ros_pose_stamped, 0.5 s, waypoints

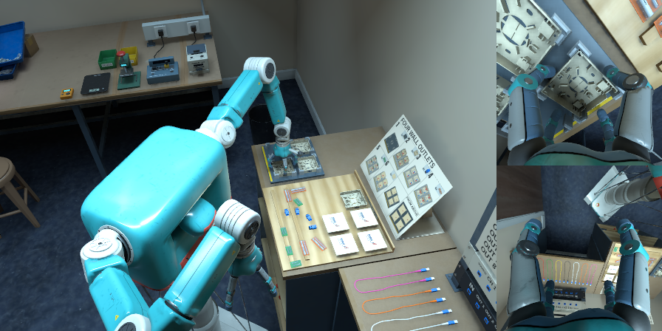R 382 -172 1314, 0 0 -100, 0 100 0, 126, tips 0 -73 123, 72 0 123, 0 72 123, -72 0 123. L 102 634 866, 0 -1 -100, 59 -80 1, 91, tips 0 53 123, 52 0 123, 0 -52 123, -52 0 123. Base. Camera 682 -598 2170, -38 62 -69, 88 47 -7
right_pose: {position: {x: 0.3819, y: -0.1717, z: 1.3142}, orientation: {x: 0.000, y: -1.000, z: 0.001, w: 0.002}}
right_gripper: {position: 0.1261}
right_thumb: {thumb_x: 0.0000, thumb_y: -0.0726, thumb_z: 0.1232}
right_index: {index_x: 0.0724, index_y: 0.0000, index_z: 0.1233}
right_middle: {middle_x: 0.0000, middle_y: 0.0724, middle_z: 0.1233}
right_ring: {ring_x: -0.0724, ring_y: 0.0000, ring_z: 0.1233}
left_pose: {position: {x: 0.1021, y: 0.6343, z: 0.8664}, orientation: {x: 0.950, y: 0.312, z: -0.002, w: 0.005}}
left_gripper: {position: 0.0911}
left_thumb: {thumb_x: 0.0000, thumb_y: 0.0526, thumb_z: 0.1230}
left_index: {index_x: 0.0521, index_y: 0.0000, index_z: 0.1232}
left_middle: {middle_x: 0.0000, middle_y: -0.0519, middle_z: 0.1232}
left_ring: {ring_x: -0.0520, ring_y: 0.0000, ring_z: 0.1233}
base: {forward: 0.0000, left: 0.0000, turn_left: 0.000}

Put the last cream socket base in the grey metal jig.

right_pose: {position: {x: 0.3818, y: -0.1721, z: 1.3142}, orientation: {x: 0.000, y: -1.000, z: 0.001, w: 0.001}}
left_pose: {position: {x: 0.1807, y: 0.6229, z: 0.8909}, orientation: {x: 0.884, y: 0.468, z: -0.002, w: 0.005}}
left_index: {index_x: 0.0518, index_y: 0.0000, index_z: 0.1234}
left_middle: {middle_x: 0.0000, middle_y: -0.0516, middle_z: 0.1231}
left_ring: {ring_x: -0.0516, ring_y: 0.0000, ring_z: 0.1233}
base: {forward: 0.0000, left: 0.0000, turn_left: -0.001}
